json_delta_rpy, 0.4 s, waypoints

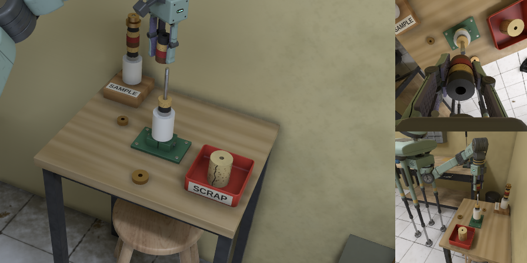R 761 -60 298, 0 0 -100, -19 -98 0, 35. Camera -56 -686 920, 66 41 -64, 59 -80 10

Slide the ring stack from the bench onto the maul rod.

{"arm": {"position": {"x": 10.7, "y": -5.7, "z": -16.8}, "rotation": {"roll": 0.1, "pitch": -0.4, "yaw": 0.0}, "grip": 0.00}}
